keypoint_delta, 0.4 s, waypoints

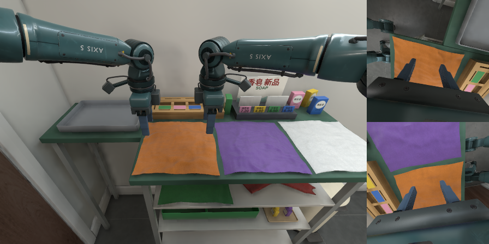R 77 307 419, 1 100 1, 1 1 -100, 60. L -111 312 417, -1 100 0, -1 0 100, 60. Base. Head 0 36. Camera 405, 0 59 81, 100 0 0

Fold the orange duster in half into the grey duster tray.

R504579499500499503501500503 L497580503 B500500500 E500501
